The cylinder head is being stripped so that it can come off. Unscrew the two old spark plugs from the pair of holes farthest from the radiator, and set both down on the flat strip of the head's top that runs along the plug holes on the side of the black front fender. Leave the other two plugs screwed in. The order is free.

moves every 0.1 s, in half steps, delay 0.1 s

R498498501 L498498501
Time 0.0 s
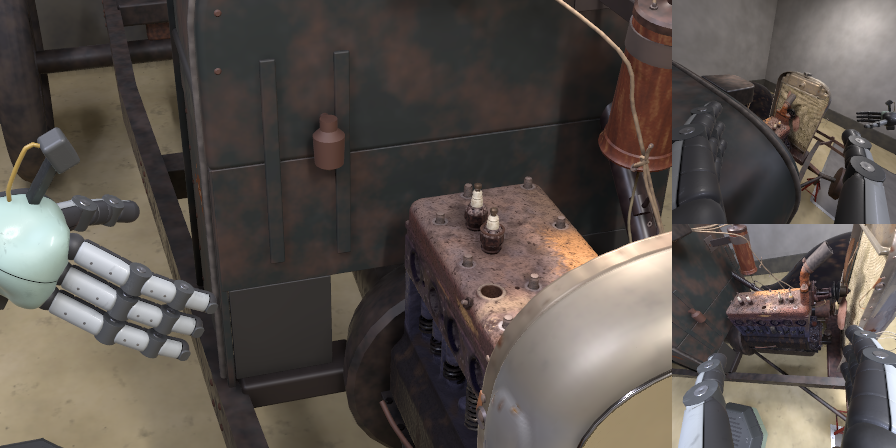C532 R461612416575550544544513411126t500425645i523574647m500574647r477574647e345612408 L461571577573510432434483427126t500576645i523426647m500426647r477426647e394614678

Ri500503499r500503499
Ri500511495r500511495
Ri500517491r500517491
Ri500521487r500521487
Ri500516489r500516489
Ri500511492r500511492
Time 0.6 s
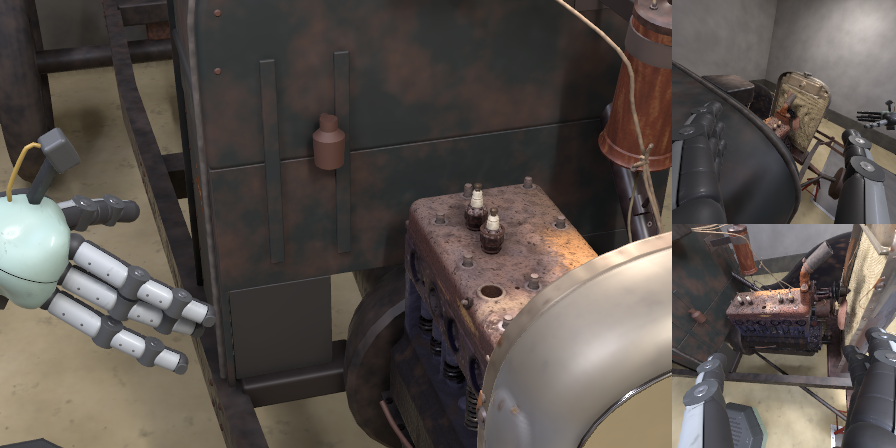C532 R461612416575550544544513411126t500424645i523595635m500574647r477595635e345612408 L461571577573510432434483427126t500576645i523426647m500426647r477426647e394614678

Ri500507495r500507495
hold
Ri500502498r500502498
R503498505494498498500t500504500m500496500
R511500512488496499500t500507500m500493500
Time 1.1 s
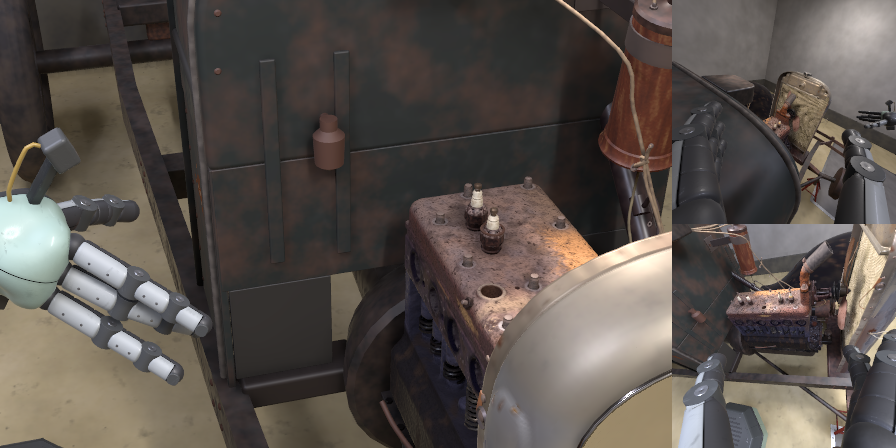C532 R461612416575550544544512411126t500425645i523601630m500574647r477601630e345612408 L461571577573510432434483427126t500576645i523426647m500426647r477426647e394614678

R520502518480492498500t500510500m500490500
R526502524473490499500t500511500m500490500
R532504528471490500500t500509500m500490500
R537506531469492500500t500508499m500490499
R541508532469492500500t500506499m500489499
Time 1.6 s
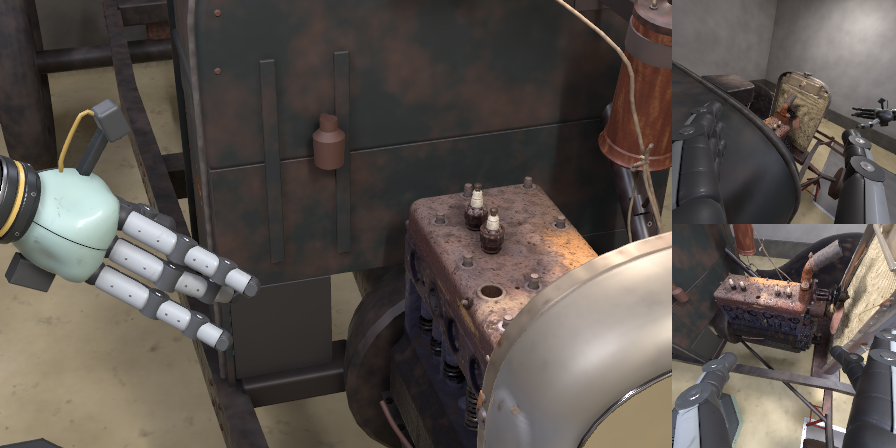C532 R470614422571560536552490415100t500439645i523598633m500557647r477598633e353605405 L461571577573510432434483427126t500576645i523426647m500426647r477426647e394614678

R543508533470494498500t500506500m500489500
R547512538468494497500t500507500m500489500
R550514543468494495500t500508500m500489500
R550516545471496494500t500509500m500489500
R551518548470496489500t500509500m500489500
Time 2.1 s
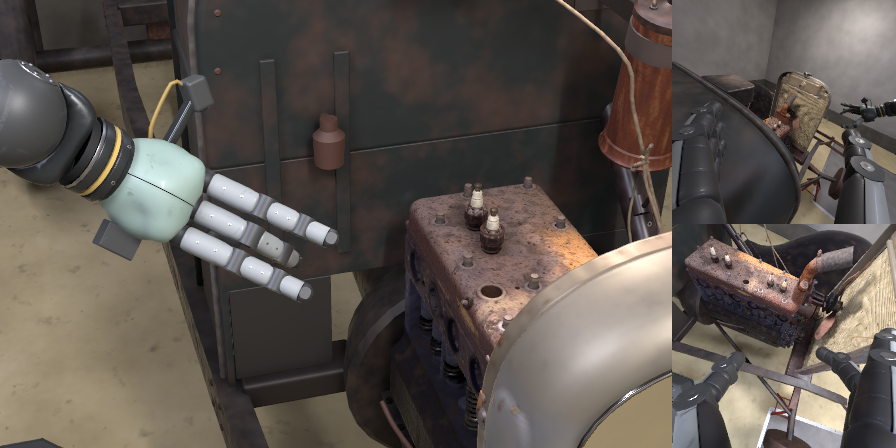C532 R482617431571567523556467424076t500448645i523598633m500542646r477598633e364600402 L461571577573510432434483427126t500576645i523426647m500426647r477426647e394614678

R552520550470496487500t500509500m500489500
R552522552473496486500t500509500m500495500
R551524554473496484500t500509500m500495500
R549526555474496482500t500509500
R548528557474496480500t500510500
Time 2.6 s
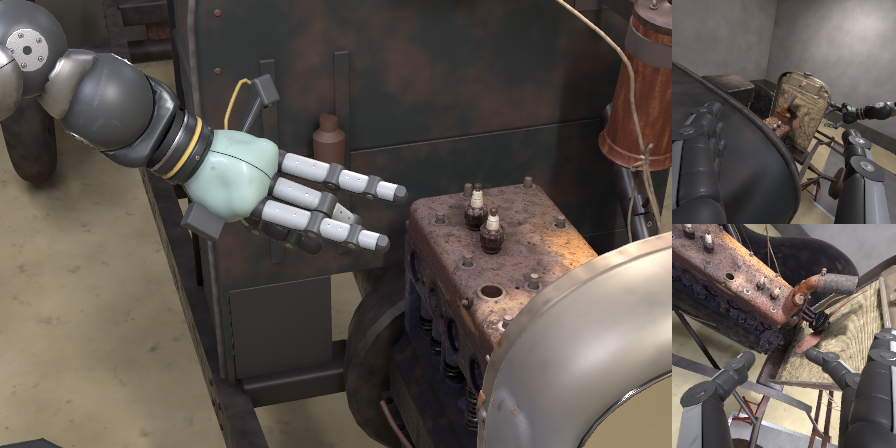C532 R498624444578562508553442438053t500460645i523598633m500531647r477598633e380598400 L461571577573510432434483427126t500576645i523426647m500426647r477426647e394614678

R546528557477498479500t500503499m500494499
R543530560477498477500t500512497i500502498m500480494r500502498
R541528561480498476500t500502499i500505496m500501500r500505496
R538530565482500476500t500504499i500505496m500499500r500505496
R533528566482504476500t500500501m500511503
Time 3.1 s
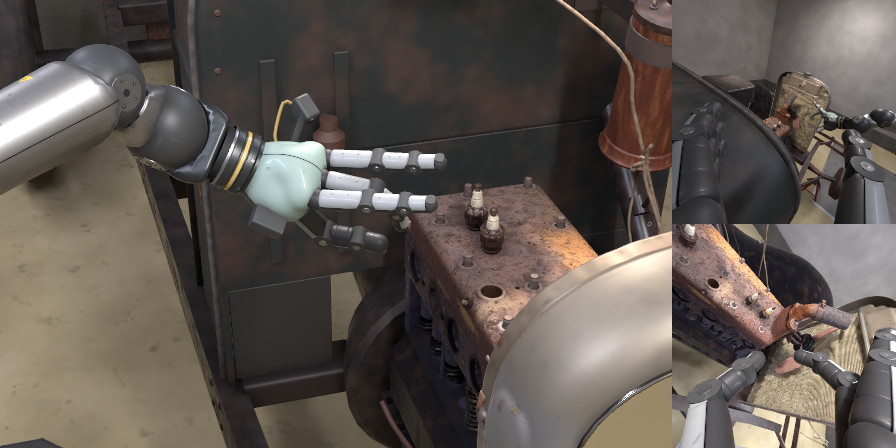C532 R511632460589546499540421454034t500469644i523598633m500521645r477598633e397600402 L461571577573510432434483427126t500576645i523426647m500426647r477426647e394614678

R530530569482506476500i500503497r500503497
R527528572483508479500m500505501
R523524565486512484500
R517518557489514488500
R514514552490512491500e589560561
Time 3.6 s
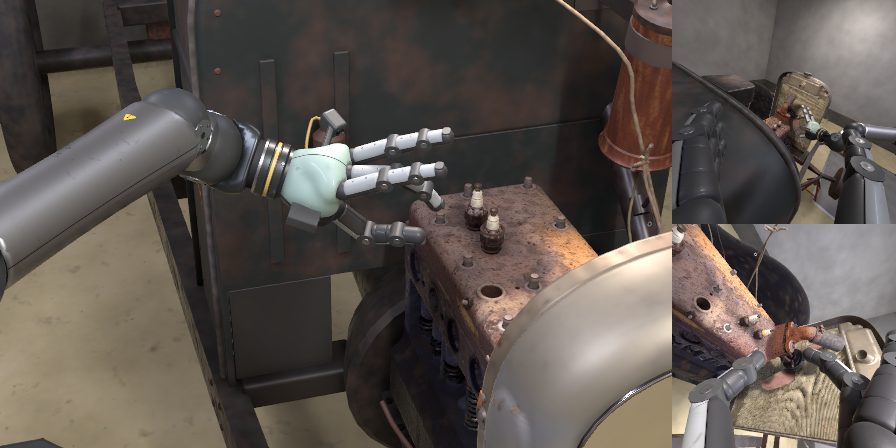C532 R520639477595529486523409465041t500470645i523602629m500529647r477602629e421609410 L461571577573510432434483427126t500576645i523426647m500426647r477426647e394613678

R515508550490510491500e566586562
R514510539493510496500e538602557
R512512532496510501500e525590551
R512508530498510501500 L496498499
R517506542497510503500
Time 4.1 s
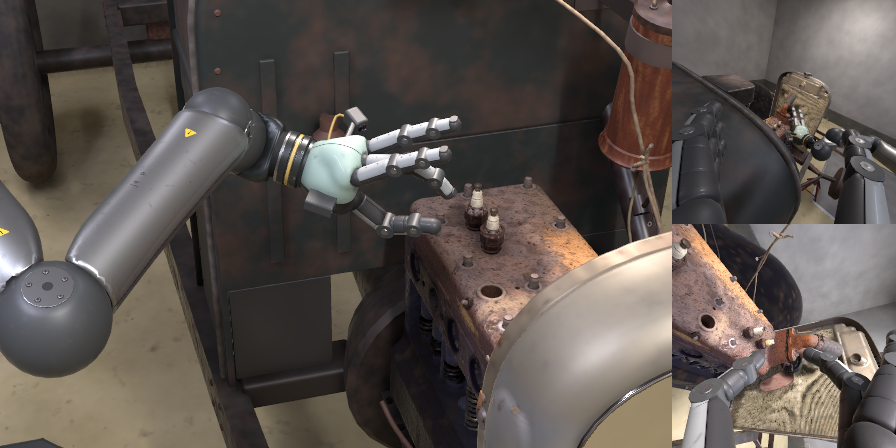C532 R525643489593525474516406470041t500470645i523603629m500529647r477603629e437634427 L461571577573510432434483427126t500576645i523426647m500426647r477426647e394613678

R525510557497512510500
R530512564501514517500
R528512562506512523500
R525508551509508526500
R520504541511504528500
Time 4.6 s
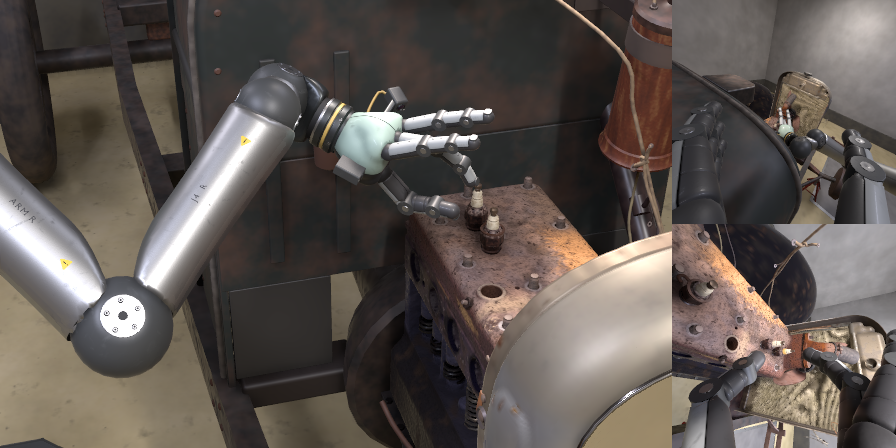C532 R533647504584542466530412464041t500470645i523603629m500529647r477603629e444657456 L461571577573510432434483427126t500576645i523426647m500426647r477426647e394613678

R518502532513500529500
R517506530513498527500
R517504528516496525500
R514502523516494525500
R511504520516492525500
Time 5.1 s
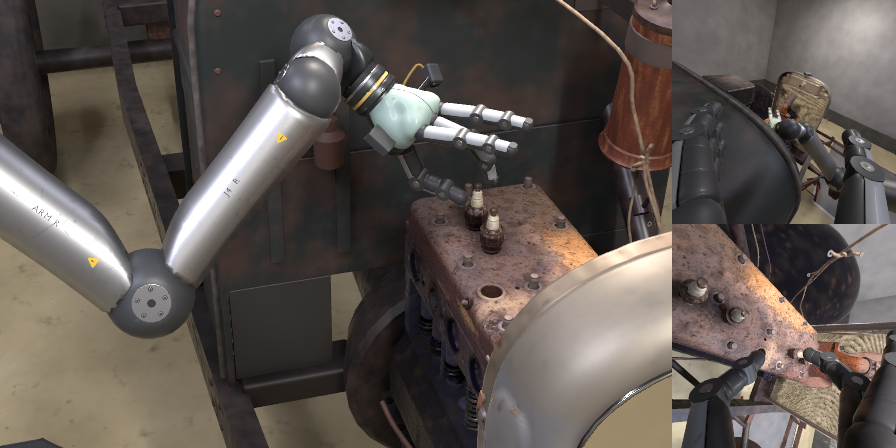C532 R537649512571565474550427455041t500470645i523603629m500529647r477603629e445664478 L461571577573510432434483427126t500576645i523426647m500426647r477426647e394613678

R512504518516492523500
R512502518516490523500
R510502515519488522500
R508504515519486520500
R509506513519486520500
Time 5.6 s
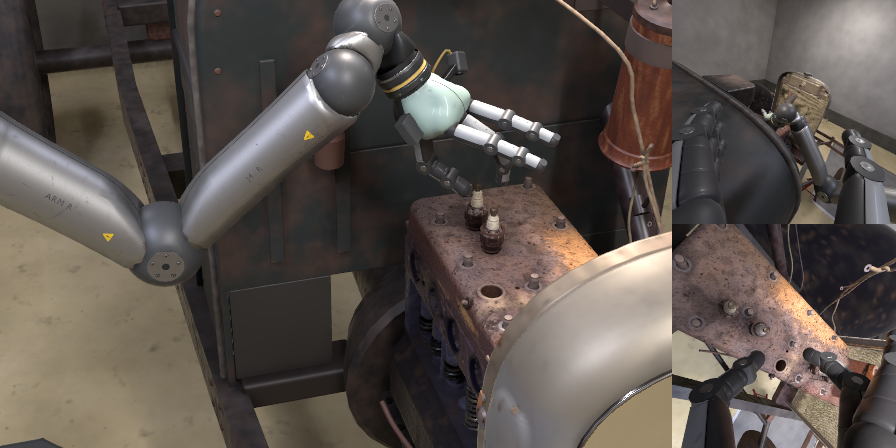C532 R540651517556583493570449450041t500470645i523603629m500529647r477603629e446662500 L461571577573510432434483427126t500576645i523426647m500426647r477426647e393613678

R507504512518488518500
R504502509513490514500
R501502504508494508500
R499498502
hold
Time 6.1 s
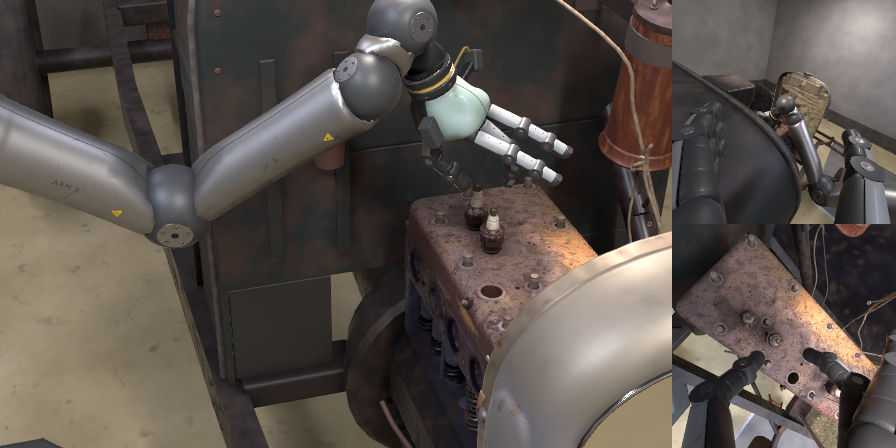C532 R542653521544589509580465452041t500470645i523603629m500529647r477603629e448655511 L461571577573510432434483427126t500576645i523426647m500426647r477426647e393613678

R499498498500500500500
hold
hold
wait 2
R497496497
hold
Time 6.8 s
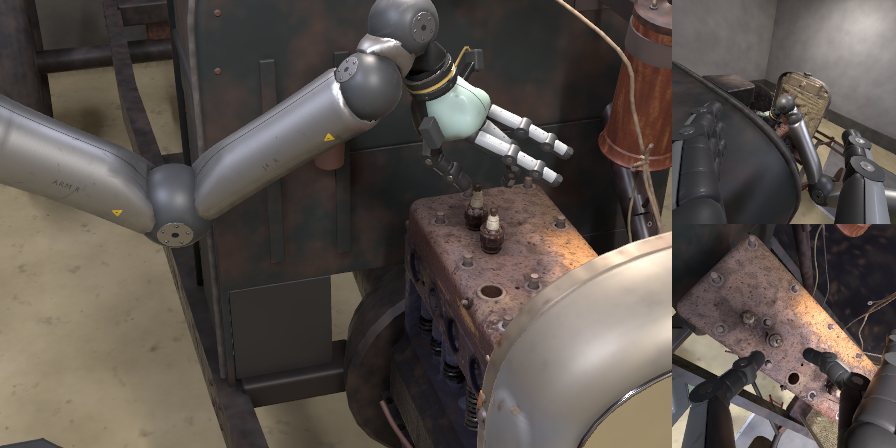C532 R542653520544589509580465452041t500470645i523603629m500529647r477603629e448655511 L461571577573510432434483427126t500576645i523426647m500426647r477426647e393613678

R497496497
hold
hold
R504512499498500508500
R512526503495498517500
R517536505495498524500
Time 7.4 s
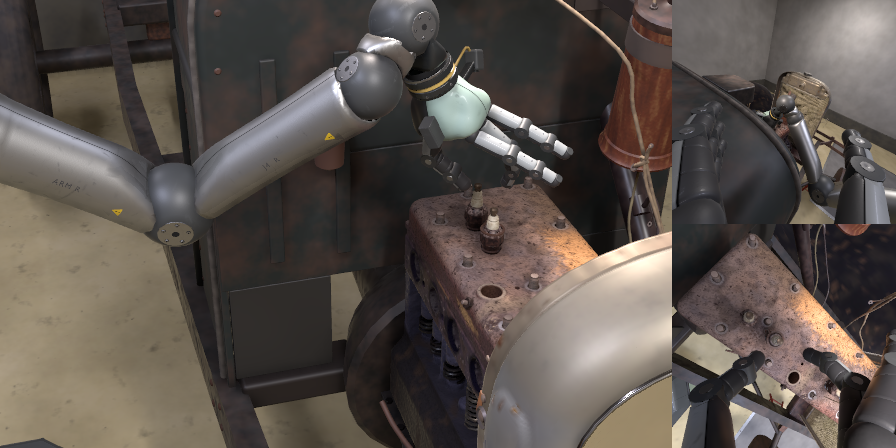C532 R542655520541591508582468452041t500470645i523603629m500529647r477603629e450653510 L461571577573510432434483427126t500576645i523426647m500426647r477426647e393613678

R517542505495498526500
R510550501494498521500
R501556498496500513500
R497550497498500508500
R498538499498500506500t500501500m500498500
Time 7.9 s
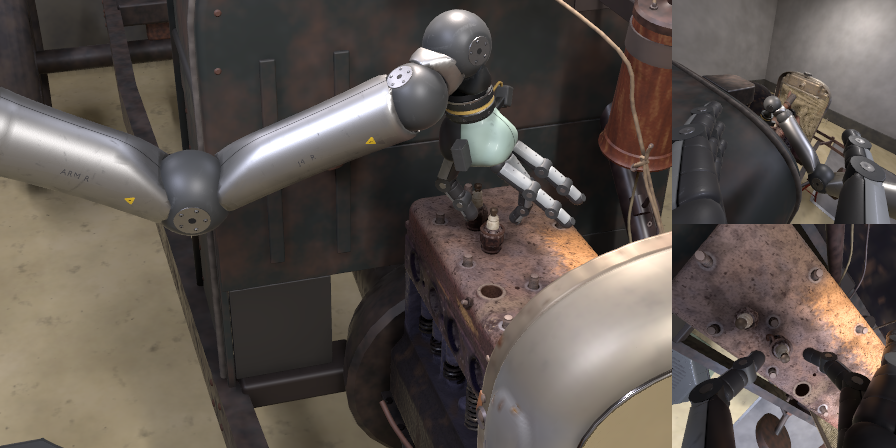C532 R545668521523597504587482454041t500470645i523603629m500529647r477603629e454650506 L461571577573510432434483427126t500576645i523426647m500426647r477426647e393613678

R498526499t500502500m500496499
R498516499t500511497i500496503m500482495r500496503
R498506499t500502500i500500501m500499500r500500501
Rt500508498i500498502m500489497r500498502
Rt500497501i500502498m500506502r500502498
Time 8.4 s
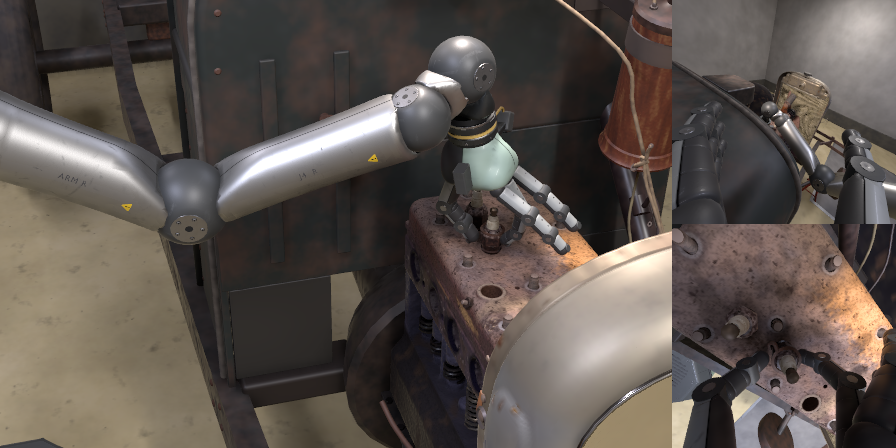C532 R545674521521598504587483454028t500475644i523600631m500521645r477600631e453651505 L461571577573510432434483427126t500576645i523426647m500426647r477426647e393613678

Rt500501501m500504501
Rt500503501m500504501
Rt500508501
Rt500502499i500500501m500494499r500500501
Rt500510496i500498502m500480494r500498502
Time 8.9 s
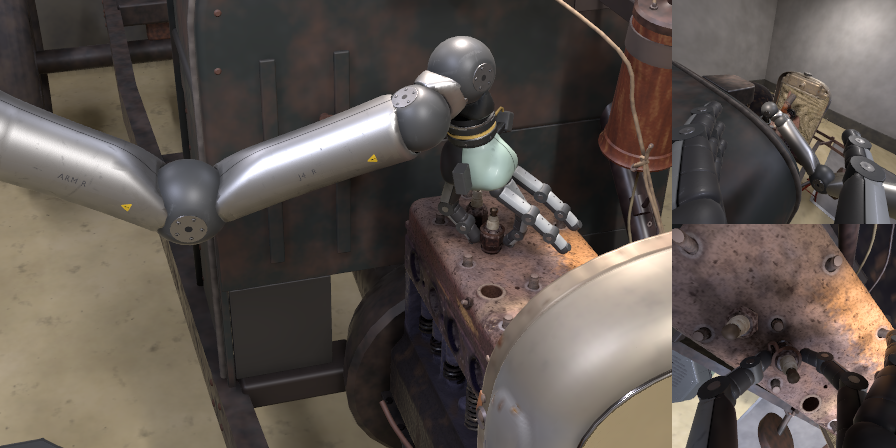C532 R545674521521598504587483454028t500479645i523602629m500524646r477602629e453651505 L461571577573510432434483427126t500576645i523426647m500426647r477426647e393613678

Rt500519491i500495504m500466485r500495504
Rt500525488i500494505m500461479r500494505
Ri500494505m500463479r500494505
Rt500526488i500494505m500462479r500494505
Ri500493505r500493505
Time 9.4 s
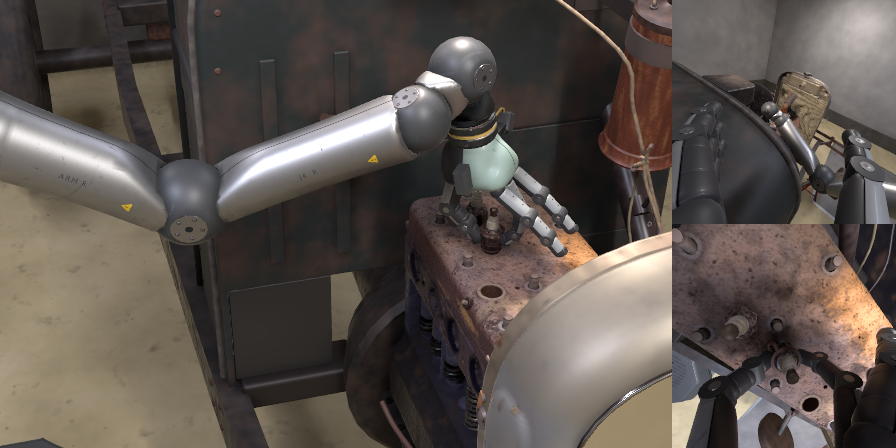C532 R545674521521598504587483454020t500481643i523596635m500518645r477596635e453651505 L461571577573510432434483427126t500576645i523426647m500426647r477426647e393613678

Rt500525488i500493504r500493504
Ri500493504m500461478r500493504
Ri500493504r500493504
R499498498498488499500i500493504r500493504
R499498498494466498500i500493504r500493504
